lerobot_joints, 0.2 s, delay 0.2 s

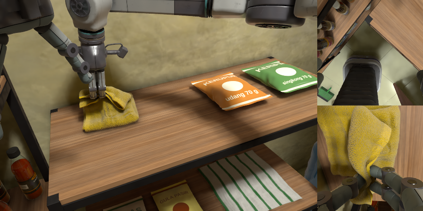R joints 82 36 -67 52 -111 83 54, 739 -315 951, 20 -1 -98, -74 65 -16, 2, tips 0 -14 147, 12 6 147, -12 5 147. L joints 86 1 -62 84 76 -116 167, 558 -73 1103, 0 0 -100, 0 -100 0, 126, tips 0 75 145, 12 -74 147, -12 -74 147. Torso joints 264. Camera 270 80 1244, 48 -71 -51, -85 -52 -9
{"right_j1.pos": 82.0, "right_j2.pos": 35.6, "right_j3.pos": -66.7, "right_j4.pos": 52.1, "right_j5.pos": -111.4, "right_j6.pos": 83.0, "right_j7.pos": 54.3, "right_grip.pos": 2, "right_thumb_x.pos": 0.0, "right_thumb_y.pos": -14.0, "right_thumb_z.pos": 146.6, "right_index_x.pos": 11.5, "right_index_y.pos": 5.8, "right_index_z.pos": 147.3, "right_middle_x.pos": -11.5, "right_middle_y.pos": 5.0, "right_middle_z.pos": 147.2, "left_j1.pos": 86.5, "left_j2.pos": 1.3, "left_j3.pos": -62.5, "left_j4.pos": 84.0, "left_j5.pos": 76.1, "left_j6.pos": -115.6, "left_j7.pos": 167.1, "left_grip.pos": 100, "left_thumb_x.pos": 0.0, "left_thumb_y.pos": 75.1, "left_thumb_z.pos": 145.4, "left_index_x.pos": 11.5, "left_index_y.pos": -74.1, "left_index_z.pos": 146.5, "left_middle_x.pos": -11.5, "left_middle_y.pos": -74.1, "left_middle_z.pos": 146.5, "t1.pos": 264.2}

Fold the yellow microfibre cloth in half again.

{"right_j1.pos": 80.3, "right_j2.pos": 32.9, "right_j3.pos": -66.9, "right_j4.pos": 44.9, "right_j5.pos": -112.0, "right_j6.pos": 78.4, "right_j7.pos": 50.2, "right_grip.pos": 0, "right_thumb_x.pos": 0.0, "right_thumb_y.pos": 12.4, "right_thumb_z.pos": 133.3, "right_index_x.pos": 11.5, "right_index_y.pos": -13.3, "right_index_z.pos": 137.0, "right_middle_x.pos": -11.5, "right_middle_y.pos": -13.5, "right_middle_z.pos": 137.6, "left_j1.pos": 86.4, "left_j2.pos": 1.3, "left_j3.pos": -62.5, "left_j4.pos": 84.0, "left_j5.pos": 76.1, "left_j6.pos": -115.6, "left_j7.pos": 167.1, "left_grip.pos": 100, "left_thumb_x.pos": 0.0, "left_thumb_y.pos": 75.1, "left_thumb_z.pos": 145.4, "left_index_x.pos": 11.5, "left_index_y.pos": -74.1, "left_index_z.pos": 146.5, "left_middle_x.pos": -11.5, "left_middle_y.pos": -74.1, "left_middle_z.pos": 146.5, "t1.pos": 264.2}
